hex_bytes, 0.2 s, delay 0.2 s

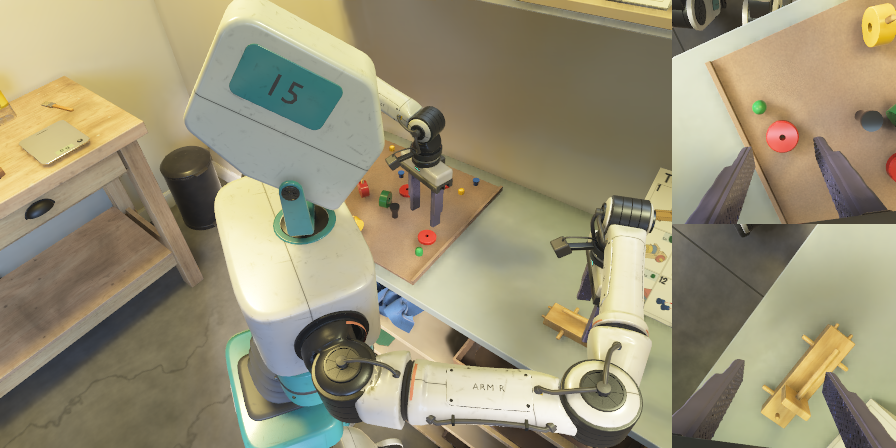R 375 842 546, 0 100 0, 23 0 97, 85. L 116 882 897, -1 100 0, -54 0 84, 64. Base. Camera 987, -8 70 71, 99 12 0

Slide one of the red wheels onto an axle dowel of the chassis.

7678ED8358047F7A4D5658018038078008008007F8800800800
